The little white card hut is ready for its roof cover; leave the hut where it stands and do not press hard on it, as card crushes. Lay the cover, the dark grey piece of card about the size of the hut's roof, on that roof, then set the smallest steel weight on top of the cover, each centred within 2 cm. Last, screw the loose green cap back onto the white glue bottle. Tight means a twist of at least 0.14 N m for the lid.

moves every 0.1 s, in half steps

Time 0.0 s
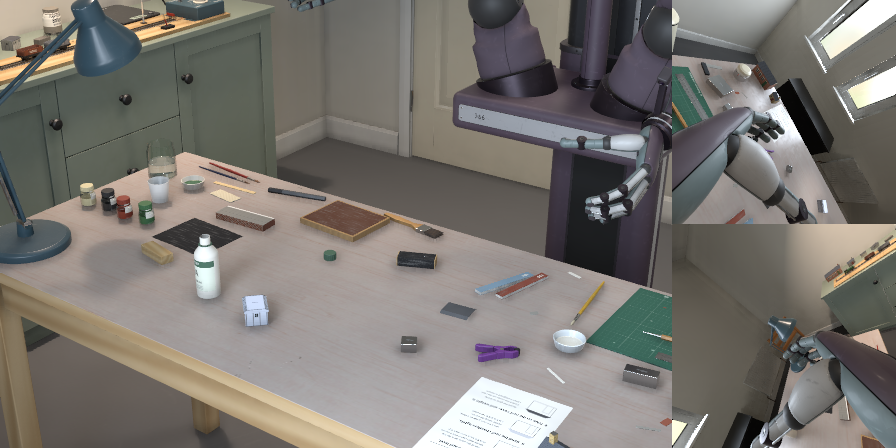C525 R493606734452520415415515551114t515476637i521609641m504609641r487610636l472611618e572551840 L595656629402519491483460590114t515524637i521391641m504391641r487390636l472389618e670557690

R501498502 L501498502
Rm500498500
Ri498500500m500476498r500488501l500497502
Ri496500500m501444479r501451491l498472508
Ri495500500m502436453r502430464l501433494
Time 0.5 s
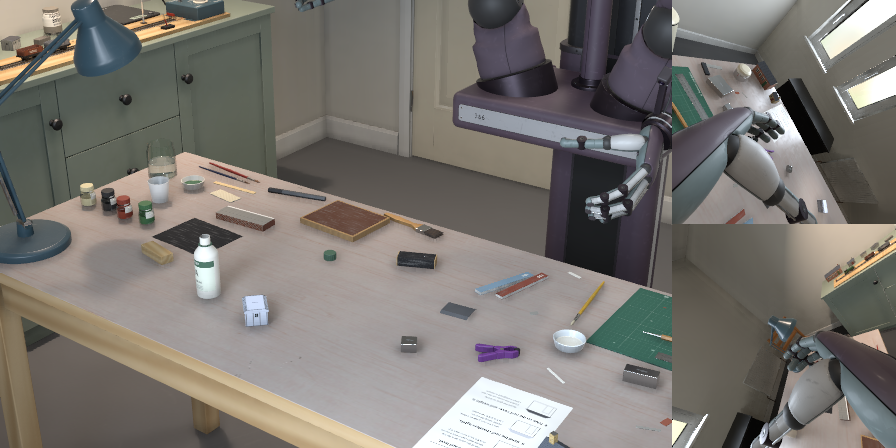C525 R493606734452520415415515551102t515476637i519609641m504577635r488587636l471601623e572551840 L596656629402519491483459590114t515524637i521391641m504391641r487390636l472389618e670557690

Ri496500500m502459448r503444439l505427459
Rm502485466r502476454l506460441
Rl504491459
Rm500499496r501499492l502502483
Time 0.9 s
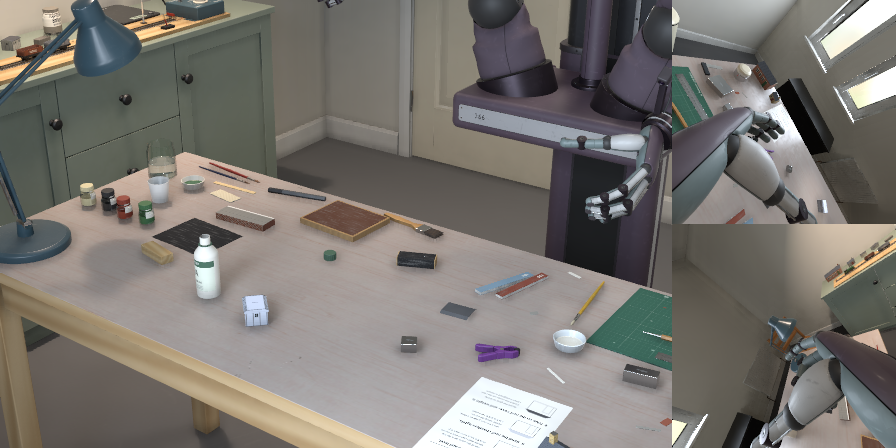C525 R493606734452520415415515551082t515475637i515609641m507535582r491532577l477531569e572551840 L596656629402519491483459590114t515524637i521391641m504391641r487390636l472389618e670557690

Rt500501500i500499500r500500494l501501494
R505506493501496502500t500511502i500488500m500500499
R510518481504492502500t500514502i500488500
R520536459509484504500t500514502i500489500
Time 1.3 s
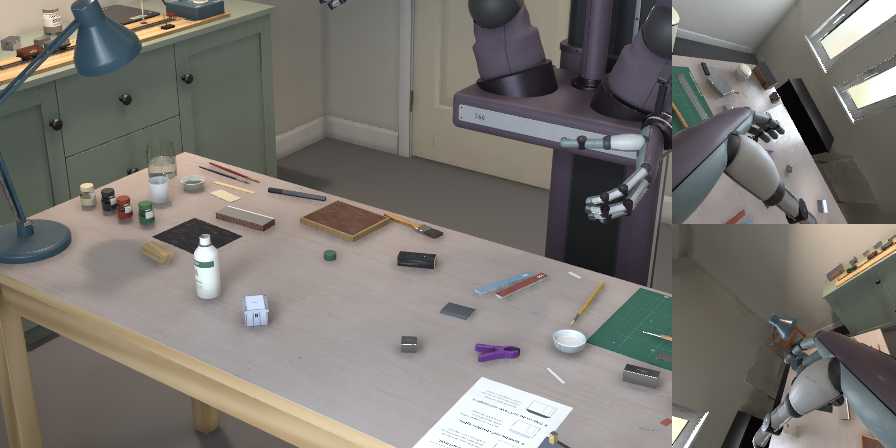C525 R494606733453520414415514550072t515481638i515601641m507535580r491532571l478531563e571550839 L596656630402519491483459590114t515524637i521391641m504391641r487390636l472389618e670557690

R530552436512474505500i500488500
R538566418516466507500i500488499
R543574406518462508500i500488493
R545580402519462510500t500505498i500488485
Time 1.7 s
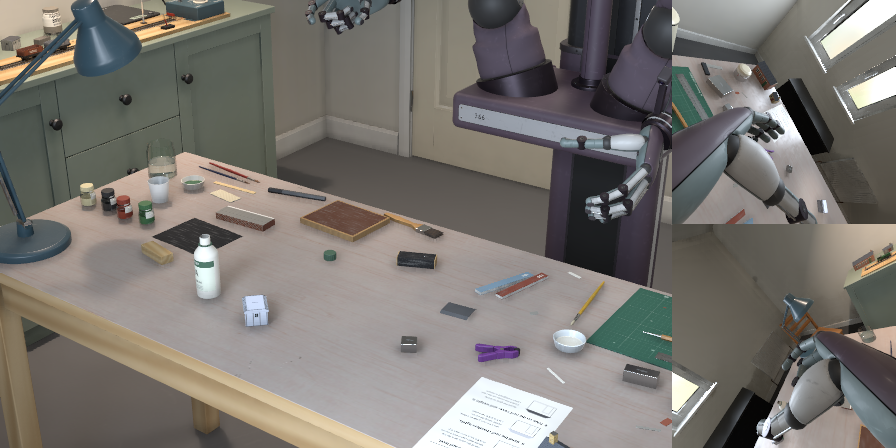C525 R501619718469527409406506533051t515493640i515583638m507535580r491532571l478532563e563547825 L595656629402519491483459590114t515524637i521391641m504391641r487390636l472389618e670557690

R548580399519460510500t500508496i500490485
R547582401519460510500t500510491i500496493
R547582401519460510500t500511485i500498497
R548586403519460510500t500509490i500498498
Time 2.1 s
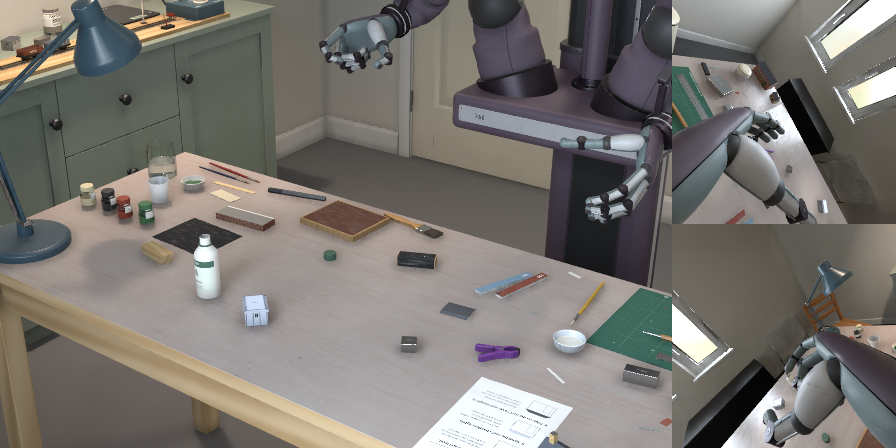C525 R510634699491538408400498509033t516506630i515574624m507535580r491532571l478532563e554546802 L595656629402519491483459590114t515524637i521391641m504391641r487390636l472389618e670557690

R549588405519460510500t500507504i501492496m500500498r500501498l500500498
R547590406519460510500t499497503i500501500m500500499r500501500l500501500
R547592409518460508500t499500496i500501501l500500501
R547596413518460508500t500507495i501496499m500500498r500500498l500500499
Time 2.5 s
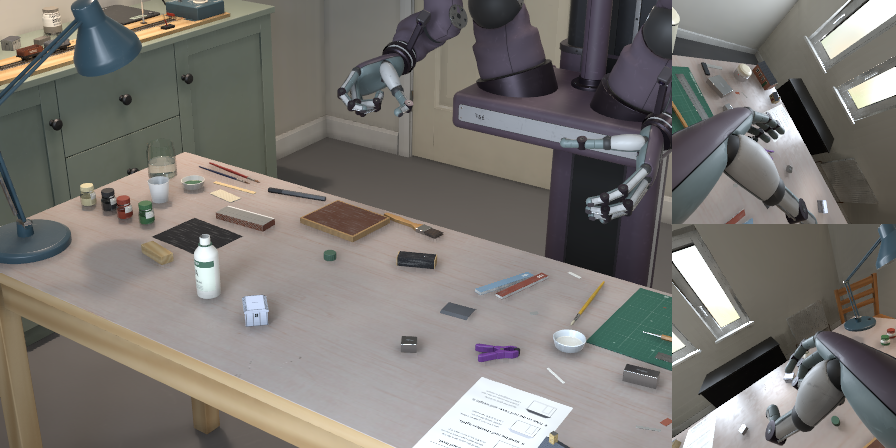C525 R519650683509548413401493486029t515509630i515571622m507535579r491533570l478532562e547552780 L596656629402519491483459590114t515524637i521391641m504391641r487390636l472389618e670557690

R548598415519460510500t500500495i500501500m500500501r500499500l500499500
R549598417519460510500t500499500i499500500m500500501
R547600418519460510500t500498496i499505501m500500502r500500501l500500501
R546602420519460510500t500500497
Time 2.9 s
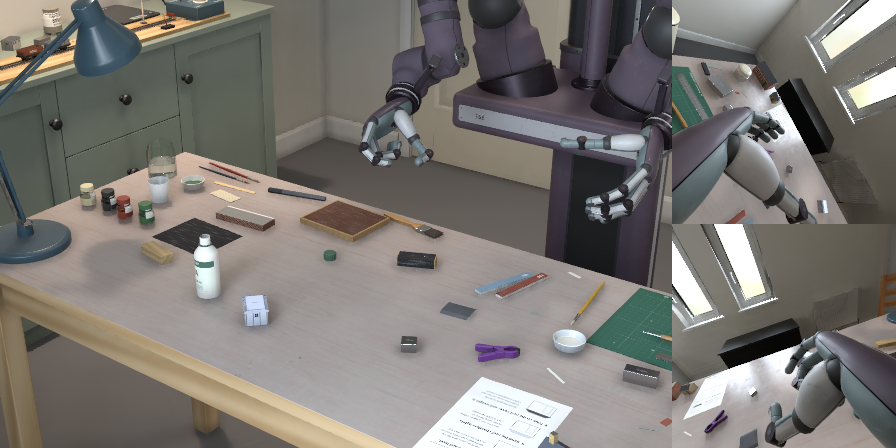C525 R530671666529560426410491457027t515511624i515571622m507535580r491532570l478531562e542562761 L596656629402519491483459590114t515524637i521391641m504391641r487390636l472389618e670557690

R547604422519460510500
R547604422520460511500
R549604421520460511500
R548602424519462510500e509584419
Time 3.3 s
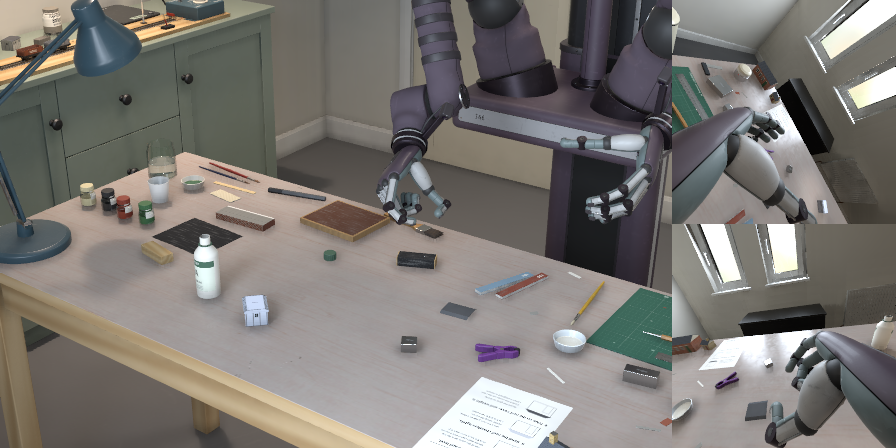C525 R540691652542571444425493435028t515511622i515573622m507535580r491532570l478531563e540576745 L596656629402519491483459590114t515524637i521391641m504391641r487390636l472389618e670557691

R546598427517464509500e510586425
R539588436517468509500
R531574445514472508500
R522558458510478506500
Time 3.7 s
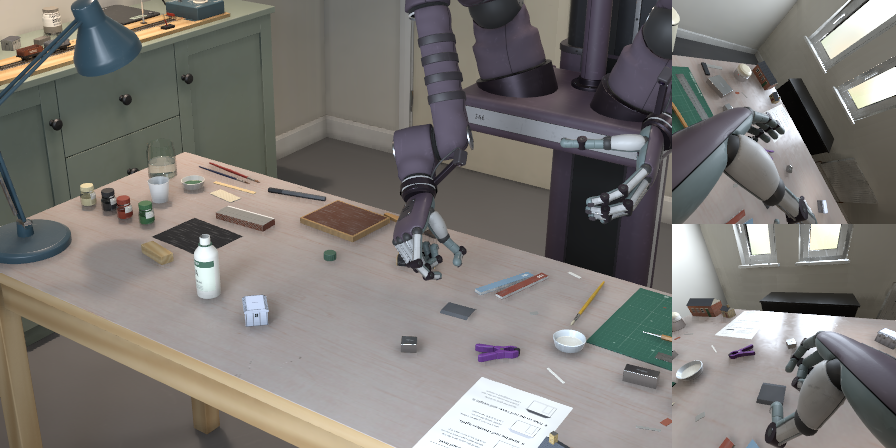C525 R548709640549579462441498419028t515511622i515573622m507535580r491532570l478531563e542591733 L596656629402519491483459590114t515524637i521391641m504391641r487390636l472389618e670557691

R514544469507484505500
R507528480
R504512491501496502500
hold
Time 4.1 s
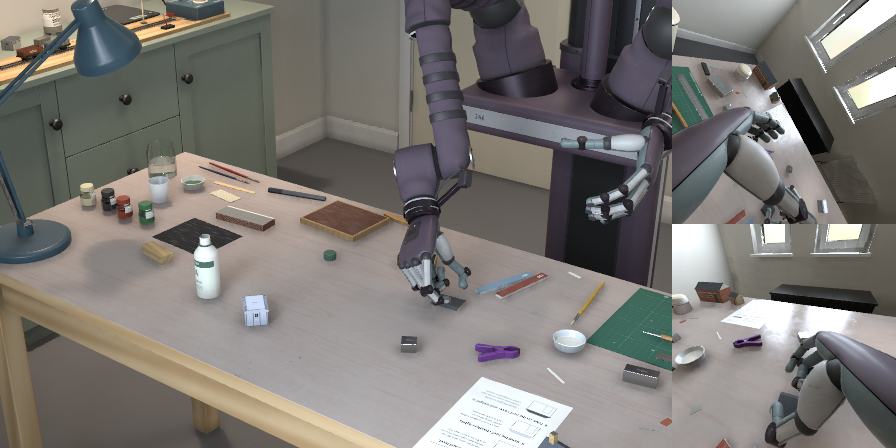C525 R550716636550581469447500415028t515511622i515573622m507535580r491532570l478531563e542598730 L596656629402519491483459590114t515524637i521391641m504391641r487390636l472389618e670557691

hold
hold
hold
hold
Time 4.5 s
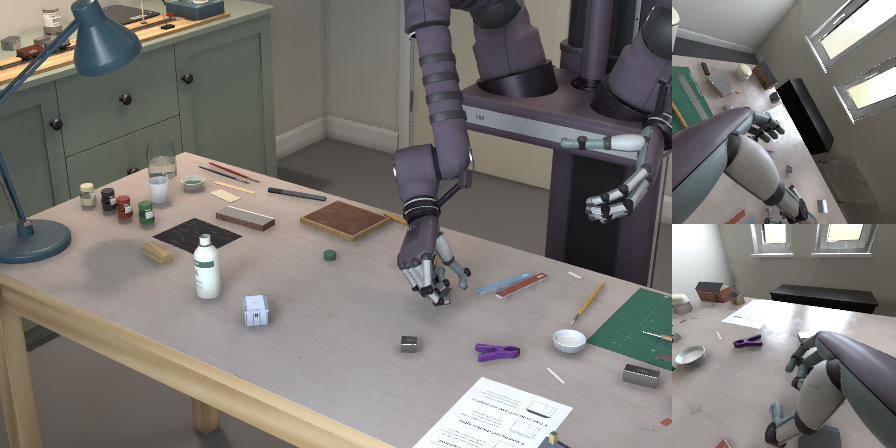C525 R550716636550581469447500415028t515511622i515573622m507535580r491532570l478531563e542598730 L596656629402519491483459590114t515524637i521391641m504391641r487390636l472389618e670557690

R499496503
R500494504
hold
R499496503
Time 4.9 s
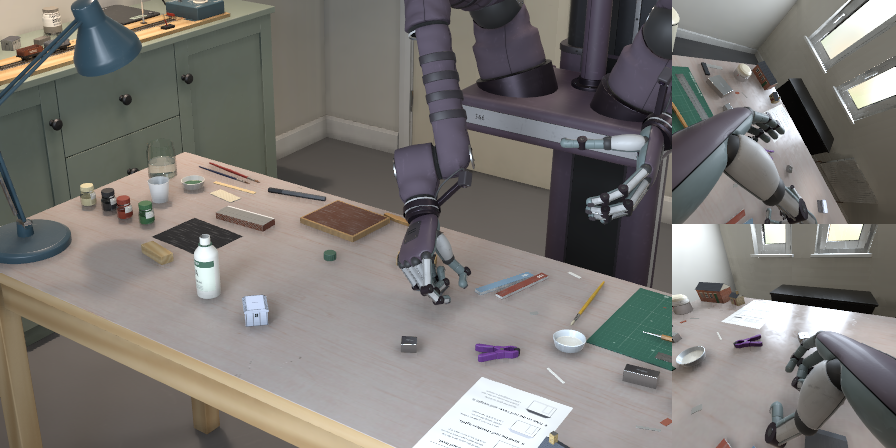C525 R550715636550581469447500415028t515511622i515573622m507535580r491532570l478531563e542598730 L596656629402519491483459590114t515524637i521391641m504391641r487390636l472389618e670557690

hold
hold
R499498505
R493498516500498500500
R485498530500496500500
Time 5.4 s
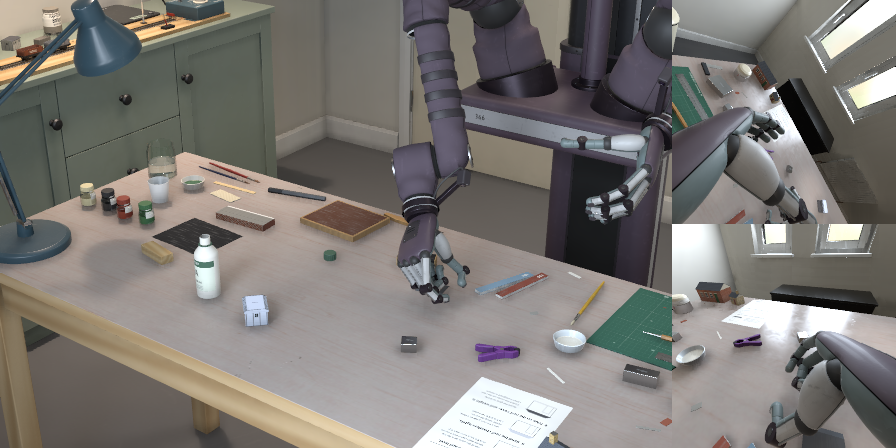C525 R550715638550581469448500415028t515511622i515573622m507535580r491532570l478531563e541597730 L596656629402519491483459590114t515524637i521391641m504391641r487390636l472389618e670557690

R473498550500494500500
R464498567500494500500
R461498573500492500500
R464500569499492498500
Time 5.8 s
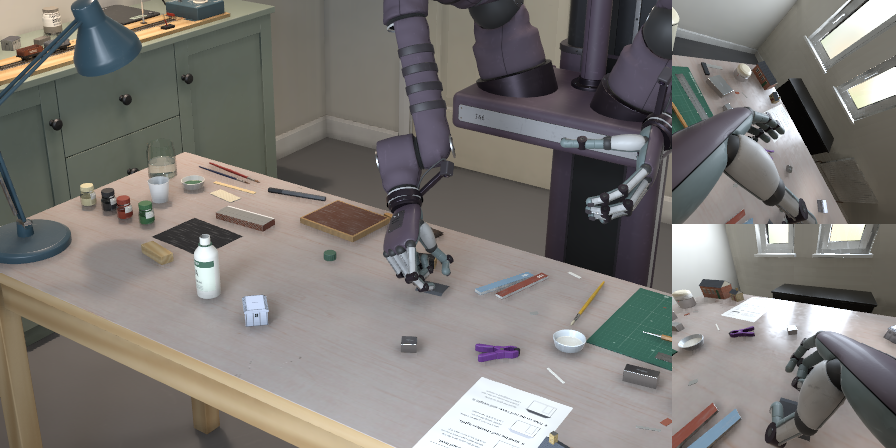C525 R544715649551581472451500413028t515511622i515573622m507535580r491532570l478531563e532595738 L596656629402519491484459590114t515524637i521391641m504391641r487390636l472389618e670557690

R469502559499494498500
R477502543499496498500
R487500526
R495500512500498500500
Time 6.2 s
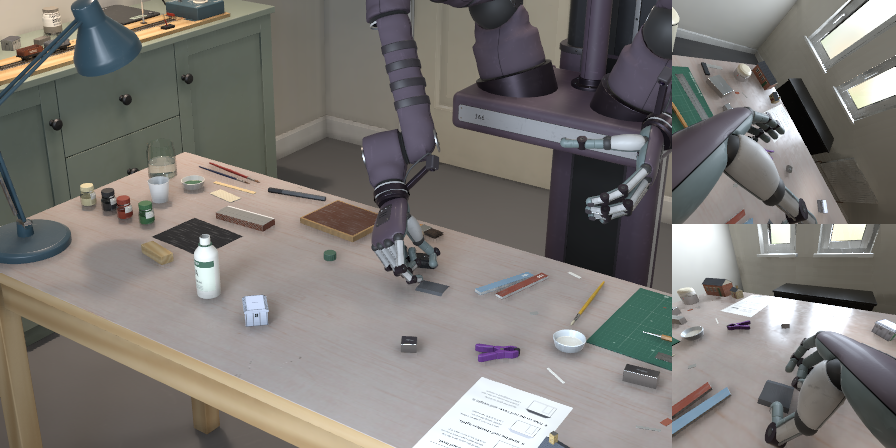C525 R540716656552581472453500412028t515511622i515573622m507535580r491532570l478531563e525595745 L596656629402519491483459590114t515524637i521391641m504391641r487390636l472389618e670557690

hold
hold
R508508498
R515520494
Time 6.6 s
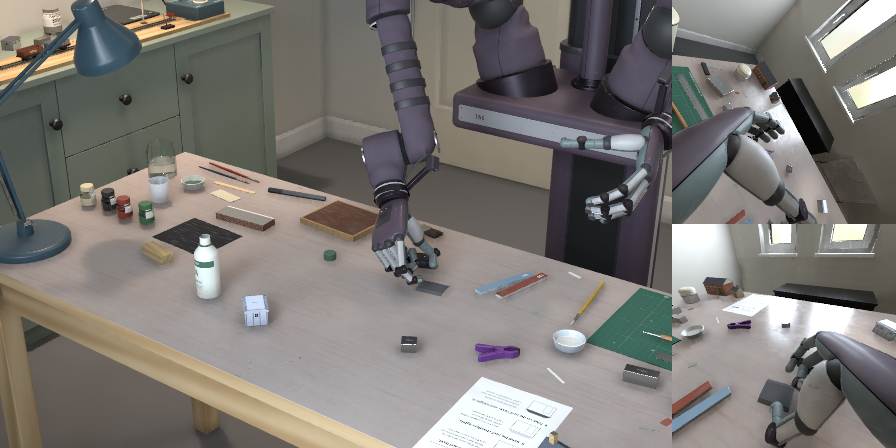C525 R540716656552581473454500411028t515511622i515573622m507535580r491532570l478531563e525596745 L596656629402519491483459590114t515524637i521391641m504391641r487390636l472389618e670557690

R518528495
R511526496
R506516499
hold
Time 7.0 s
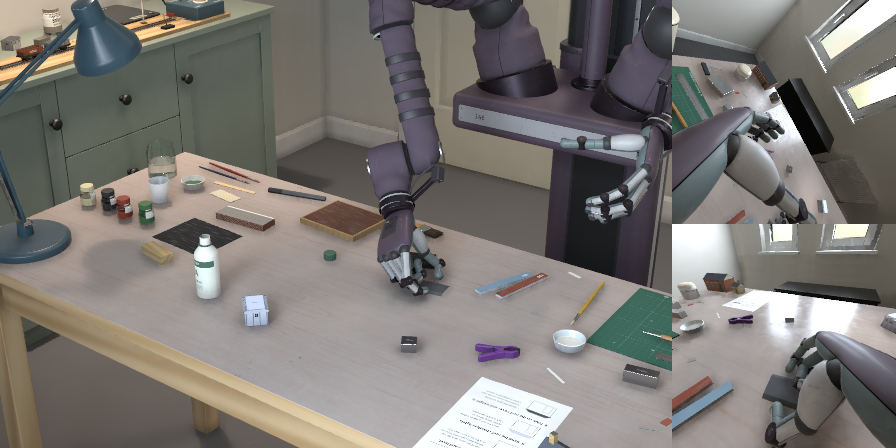C525 R543721655552581473454500411028t515511622i515573622m507535580r491532570l478531563e526599742 L596656629402519491483459590114t515524637i521391641m504391641r487390636l472389618e670557690

R501500502
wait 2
R499500503
R498504501
R497508502
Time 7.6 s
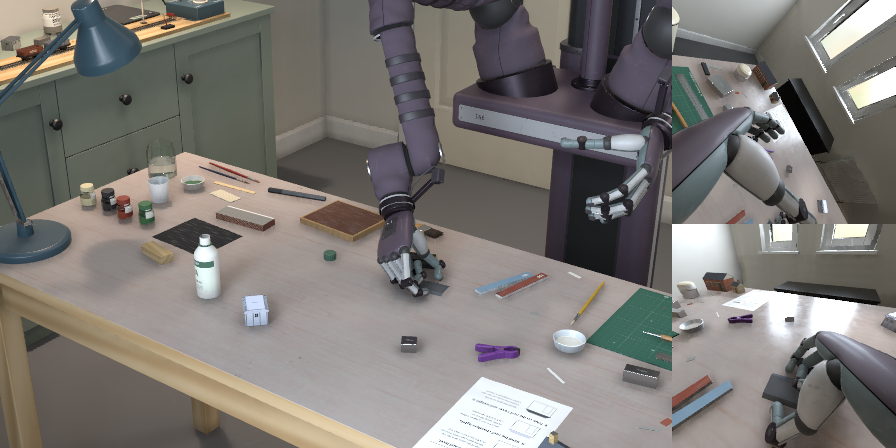C525 R542722655552581473454500411028t515511622i515573622m507535580r491532570l478531563e526600741 L596656629402519491483459590114t515524637i521391641m504391641r487390636l472389618e670557691

R498508501
R501498502
hold
R501498502t498500500
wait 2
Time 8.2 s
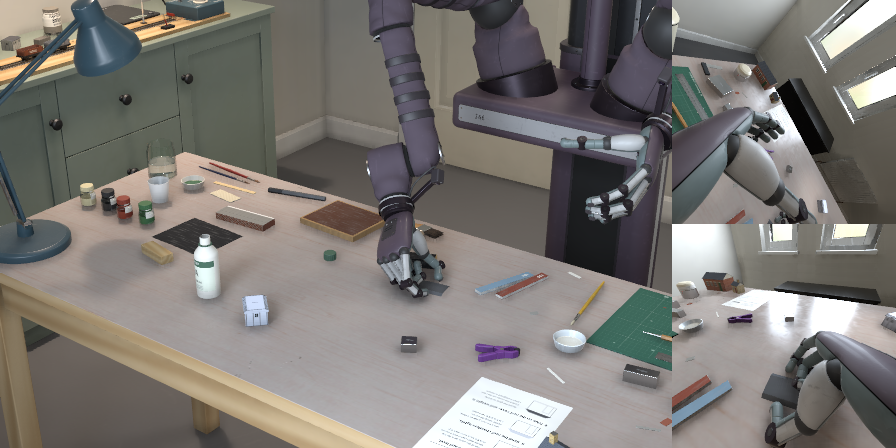C525 R542722655552581473454500411028t515511622i515573622m507535580r491532570l478531563e526600741 L596656629402519491483459590114t515524637i521391641m504391641r487390636l472389618e670557690

hold
R499502503
R499504503t499504500i500495500
Rt499505500
R501504502t499505500i500495500
Rt499505500i500496501
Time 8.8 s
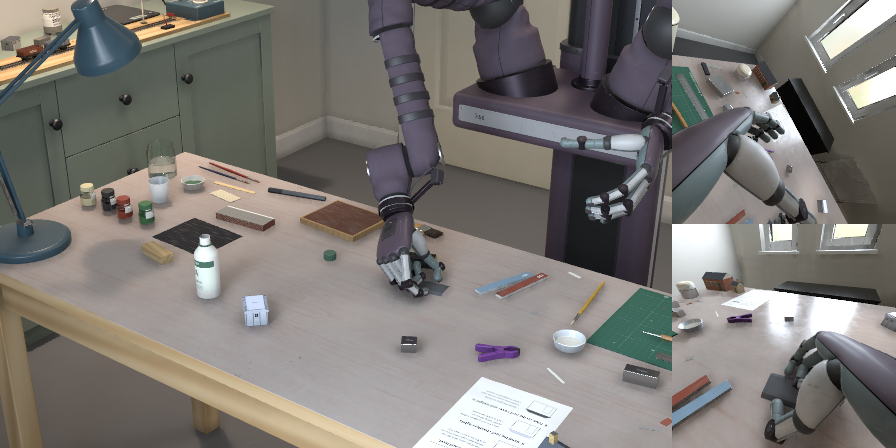C525 R542722655552581473454500411021t516515622i515567622m507535580r491532570l478531563e525600741 L596656629402519491483459590114t515524637i521391641m504391641r487390636l472389618e670557690

hold
Rt499503500
R502504503t499500499i500498499m500500499l500500499
Rt499503499i501496498m500500496r500500497l500500497
Rr500500496
Rm500500496l500501497
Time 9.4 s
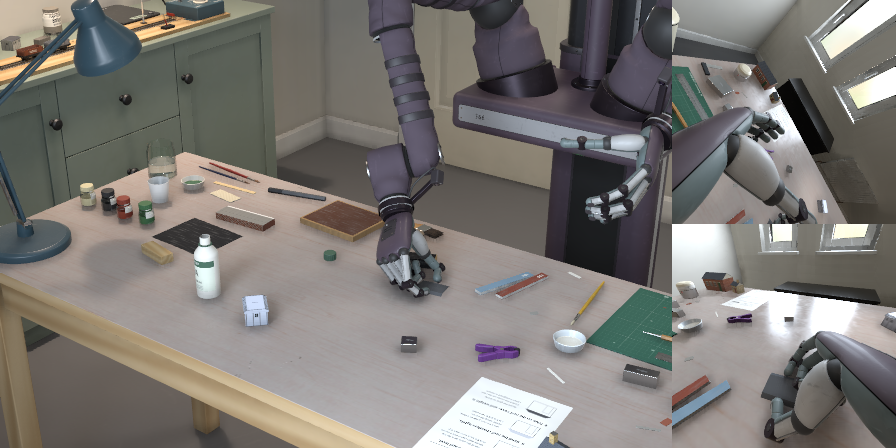C525 R542722655552581473454500411020t517515621i515566622m507535577r491532568l478532561e525600741 L596656629402519491483459590114t515524637i521391641m504391641r487390636l472389618e670557690

Rm500500496r500501496l500501497
hold
Rm500500496r500501497l500501497
Rm500500496r500501497l500501497
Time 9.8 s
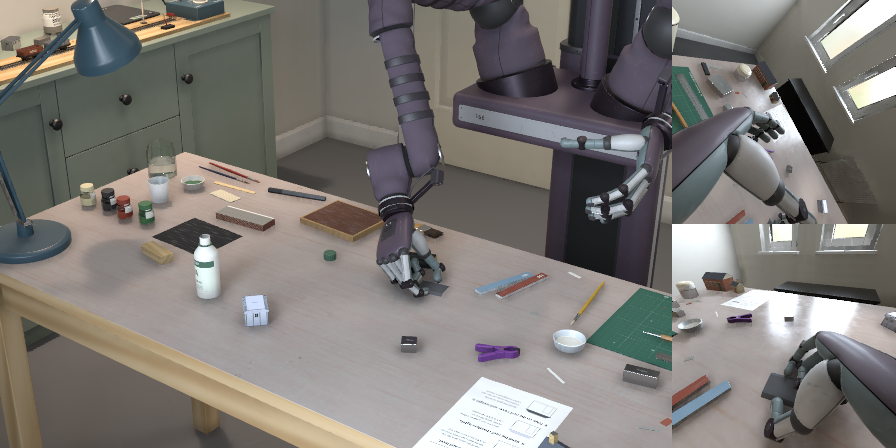C525 R542722655552581473454500411020t517516622i516566622m507535572r491533563l478533557e525600741 L596656629402519491483459590114t515524637i521391641m504391641r487390636l472389618e670557690

R501500502
R497488502500504500500m500501498r500501498l500501498
R491470501500510500500
R475446496500520500500t499502499i500496499m500501499r500501499
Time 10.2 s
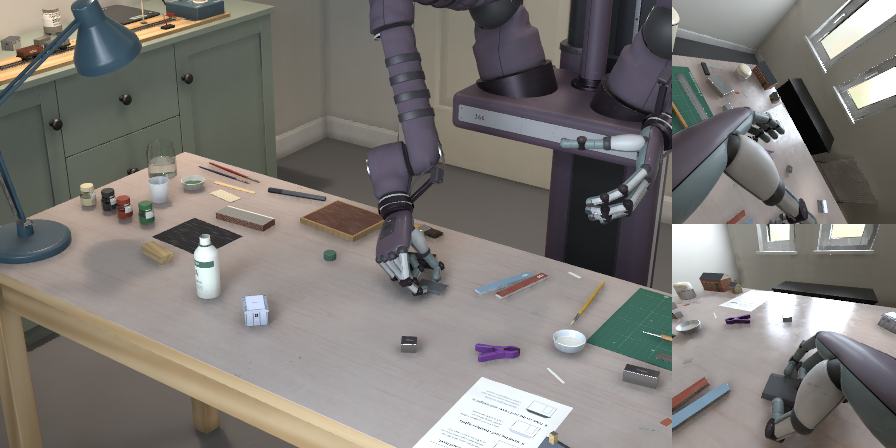C525 R542722655552581472452500412020t516516622i516566622m507536569r491535560l478534554e526598741 L596656629402519491483459590114t515524637i521391641m504391641r487390636l472389618e670557690

R457434490500526500500t499501500i500497500m500500501r500500501l500500501
R433442483500532500500m500500502l500500502
R412458479500534500500m500500503r500499502l500499502
R398472475500536500500t500501499r500499502l500499502
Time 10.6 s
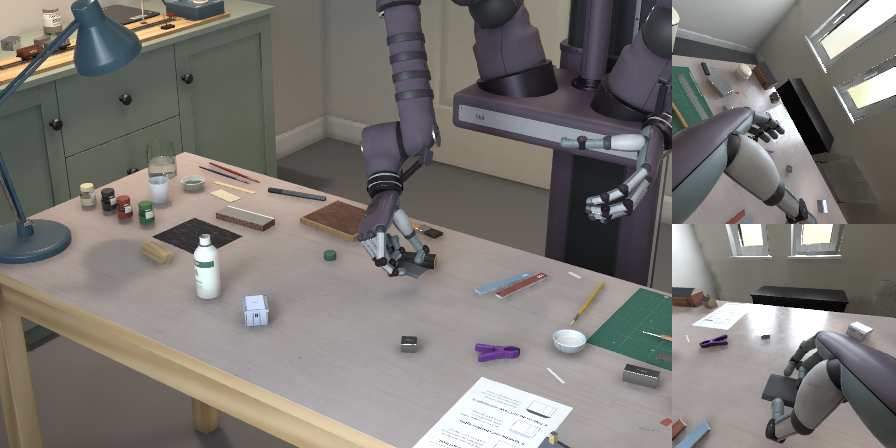C525 R530711651545581462436500423020t515516622i515566623m507536570r491534561l478534555e531590742 L596656629402519491483459590114t515524637i521391641m504391641r487390636l472389618e670557690

R393482474500534500500
R394488471500534500500
R392490472500534500500
R392490472501534502500
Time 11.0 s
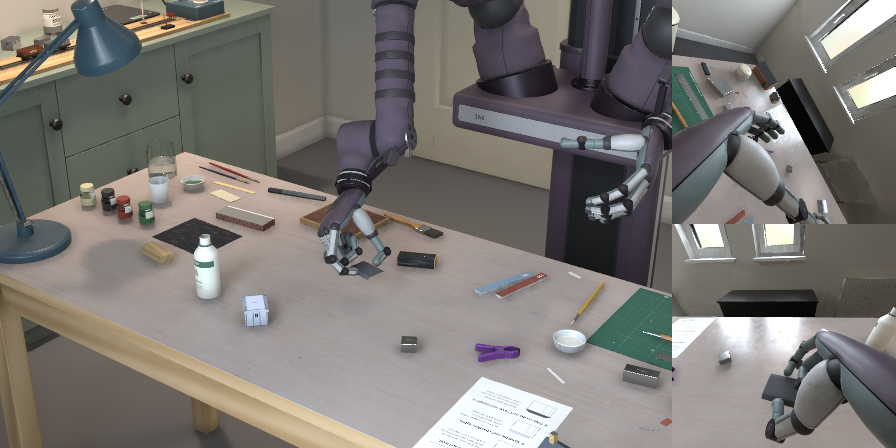C525 R510708646537581454421501439020t515516622i515566623m507536571r491534563l478533556e533592739 L596656629402519491483459590114t515524637i521391641m504391641r487390636l472389618e670557691

R392488472501534502500
R394490471501534502500
R394490471501534502500t500502499i500497498
R394490471499534503500t501504499i501495498m500500499r500501499l500501499
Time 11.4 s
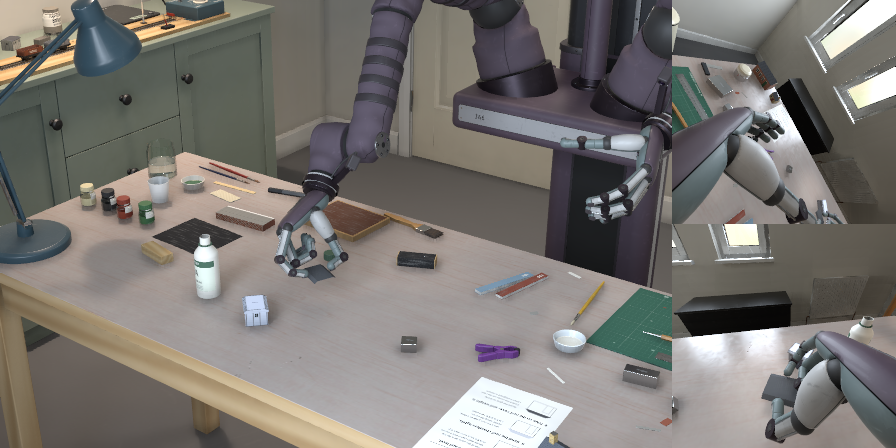C525 R489707640526581448410501457020t516516622i515566623m507536571r491534563l478533556e537598732 L596656629402519491483459590114t515524637i521391641m504391641r487390636l472389618e670557691

R395490470498534501500t500504499m500500498r500501498l500501498
R404496474499530503500m500500498r500501498
R418504478501528502500m500500498r500501498
R442512483501522502500l500500499
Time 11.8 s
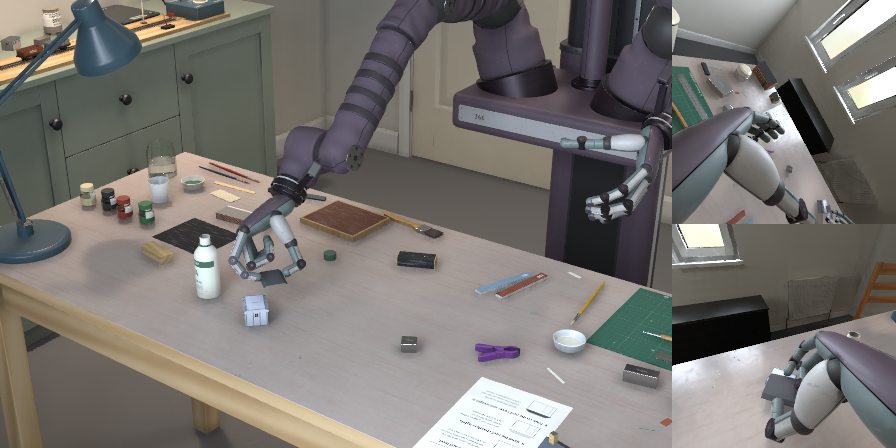C525 R470706635515581444403501475020t516516622i515566623m507536569r491535560l478534555e543611725 L596656629402519491483459590114t515524637i521391641m504391641r487390636l472389618e670557691

R461516488498516501500
R479512496
Rt500503499
R498500504501502502500t500502500i500496499m500500501r500499501l500500501
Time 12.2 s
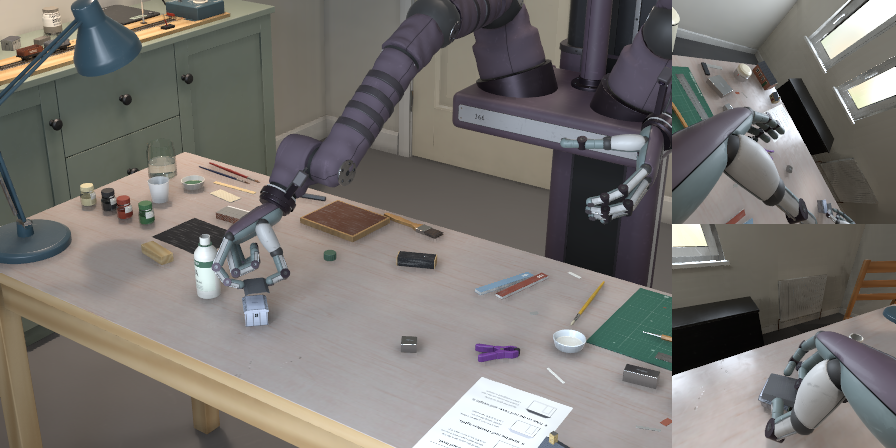C525 R465709633511581442402501482020t516516622i515566623m507536568r491536560l478534554e545619722 L596656629402519491483459590114t515524637i521391641m504391641r487390636l472389618e670557691

Rm500500502r500499502l500500502
Rm500500503r500499502l500499502
R501498502r500499502
R503500501
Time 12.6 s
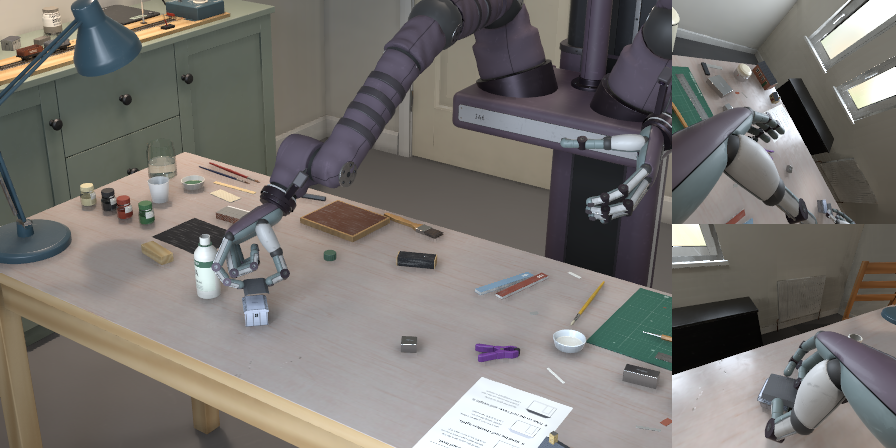C525 R465709633511581443402500482020t516516622i515566623m507536571r491534562l478534556e546620722 L596656629402519491483459590114t515524637i521391641m504391641r487390636l472389618e670557691

R503510494
R504520486
R502526487
R500524493
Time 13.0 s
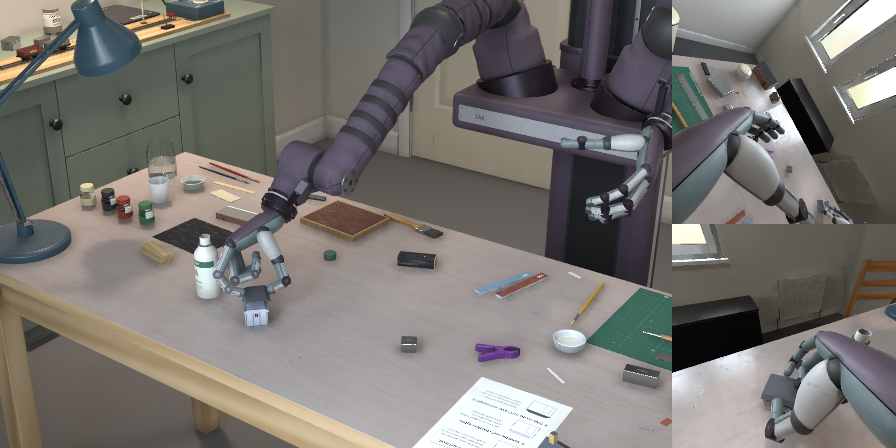C525 R465711631511581443402500482020t516516622i515566623m507536571r491534563l478533556e546625721 L596656629402519491483459590114t515524637i521391641m504391641r487390636l472389618e670557691

R501518497498500501500
R501514502
hold
Rt500502499i500497499
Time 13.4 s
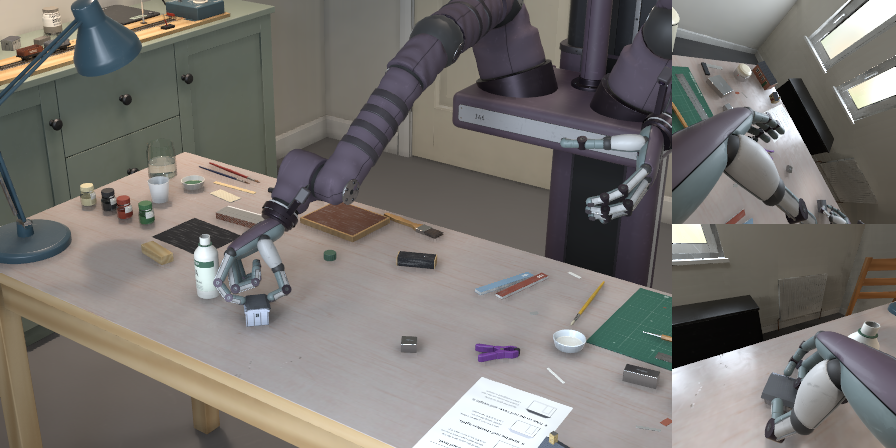C525 R465715630510581442402500482020t516516622i515566623m507536571r491534563l478533556e546628721 L596656629402519491483459590114t515524637i521391641m504391641r487390636l472389618e670557691

Rt500501500i500499500
Rt500499500i500501500
Rt500497500i500503500
Rt500494501i500506500
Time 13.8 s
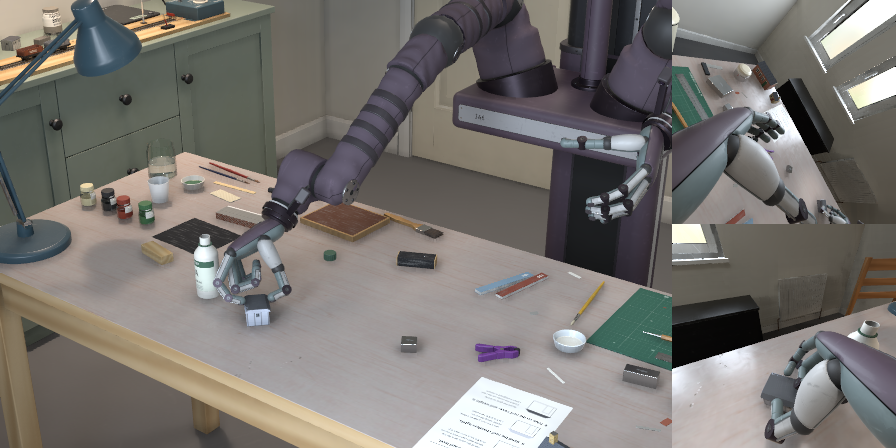C525 R465715630510581442402500482022t516514622i515567623m507536571r491534563l478533556e546628721 L596656629402519491483459590114t515524637i521391641m504391641r487390636l472389618e670557691

Ri500508501m500499504r500499503l500499503
Rt499498500i500505500m500499506r500499505l500499505
Ri500502500m500499506r500499505l500499505
Rm500500504r500499504
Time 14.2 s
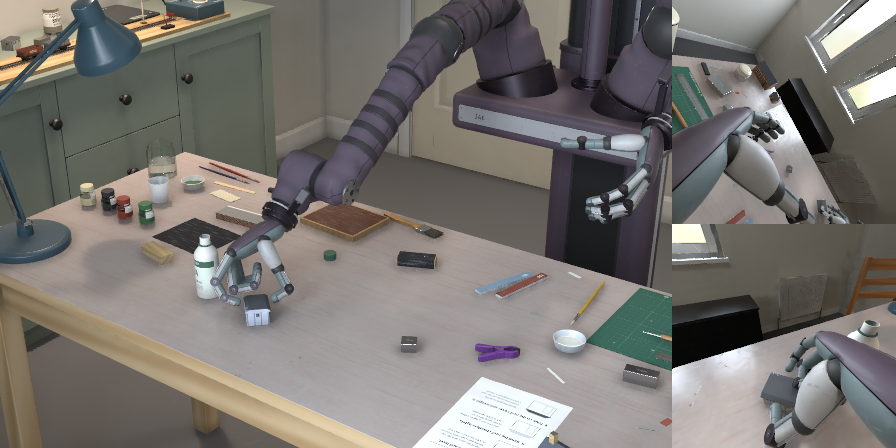C525 R465715630510581442402500482030t515510623i515574623m507535577r491533567l478532561e546628721 L596656629402519491483459590114t515524637i521391641m504391641r487390636l472389618e670557691

hold
Rl500500501
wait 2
R509480499499502498500
R524466493499506498500
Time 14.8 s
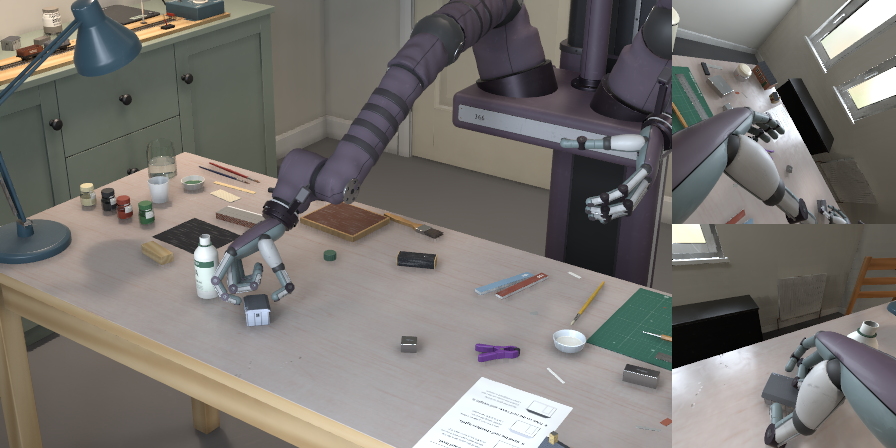C525 R466715630510581442402500483030t515510623i515574623m507535579r491532570l478532562e547627721 L596656629402519491483459590114t515524637i521391641m504391641r487390636l472389618e670557691

R559458482498510501500
R592466472500514500500t500504499i500494499
R619480462498516501500t500505499
R630492458498518501500
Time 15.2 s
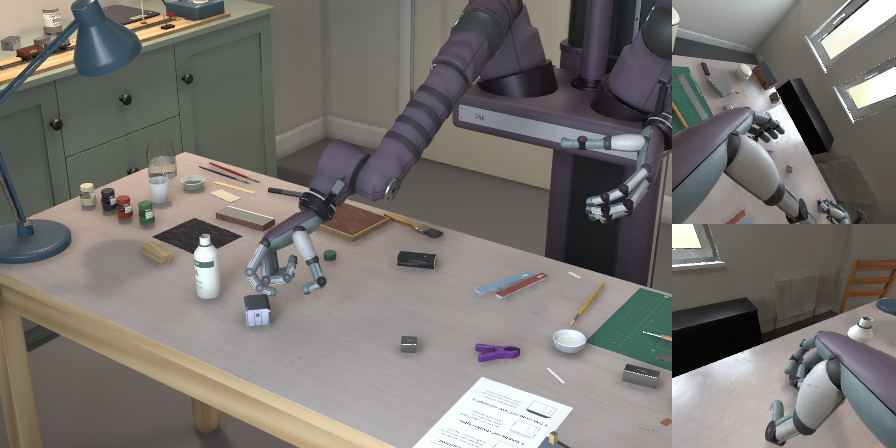C525 R480708625506580441400501490024t515513622i515570623m507535579r491532570l478532563e564624715 L596656629402519491483459590114t515524637i521391641m504391641r487390636l472389618e670557691

R638502455498518501500t500503500
R640502454498518501500t500504499i500497499m500500497r500501497l500500497
R640504454498518501500t500500499i500500501m500500501r500500501l500499500
R638504455498516501500t500499500i500501500l500500501
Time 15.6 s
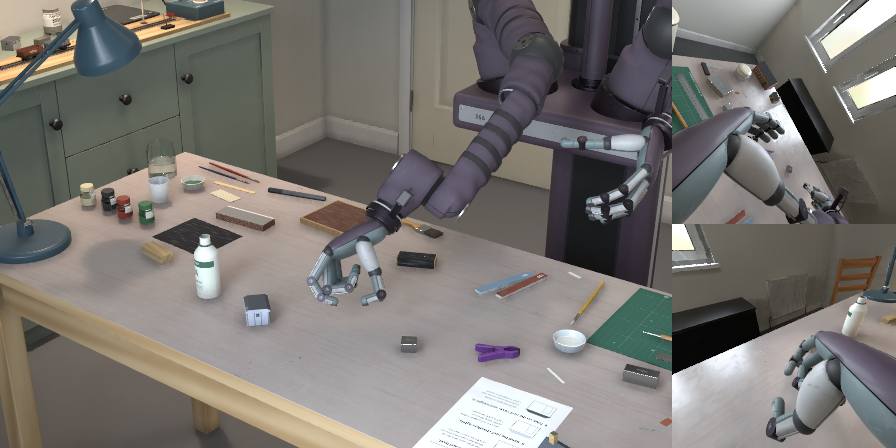C525 R507709615498580440400500503020t515516621i515568623m507535579r491532569l478531562e591635712 L596656629402519491484459590114t515524637i521391641m504391641r487390636l472389618e670557691

R624508459498514501500m500500502r500500502
R606512467497514499500e553546516
R578516476499510498500e527530510
R555516483500508500500e511522507
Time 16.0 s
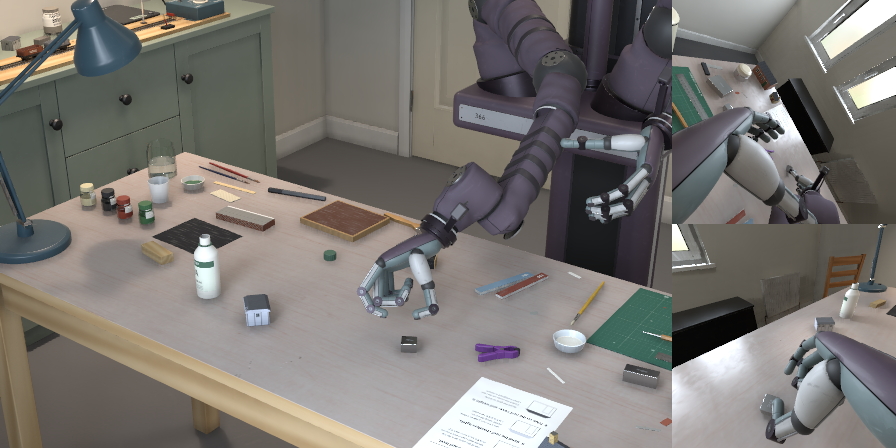C525 R525712609494579439401500511021t515516622i515569622m507535580r491532570l478532563e603644715 L596656629402519491483459590114t515524637i521391641m504391641r487390636l472389618e670557690

R530512492500504500500e504512502
hold
hold
hold
hold
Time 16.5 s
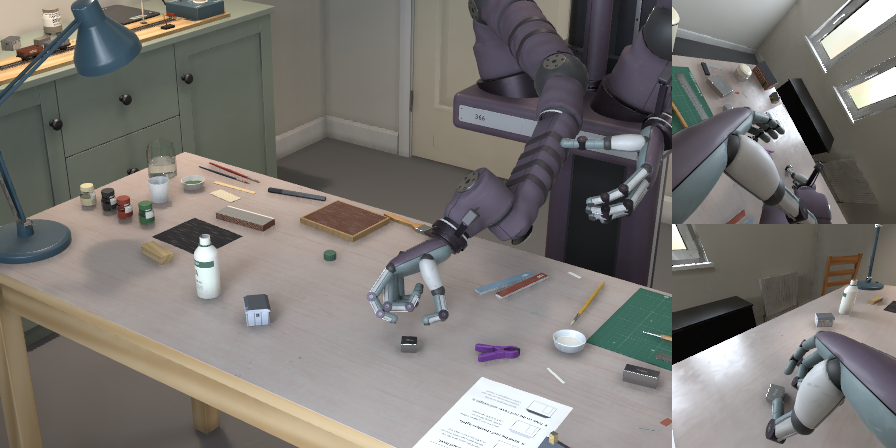C525 R528713608493579439401500512021t515516622i515569622m507535580r491532570l478532563e604645716 L596656629402519491483459590114t515524637i521391641m504391641r487390636l472389618e671557691

R498510492500498500500t500501500
R497522483500496500500i500499500e467514498
R499532482500494500500
R499532487
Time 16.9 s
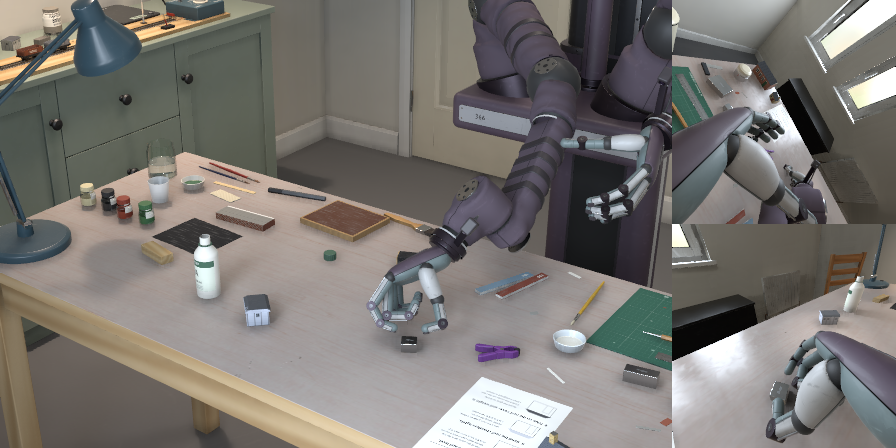C525 R528716606494579440401500510020t515516622i515568622m507535580r491532570l478532563e600648715 L596656629402519491483459590114t515524637i521391641m504391641r487390636l472389618e670557691

R500530493
R499526498t500499500
R498516501
R499506503
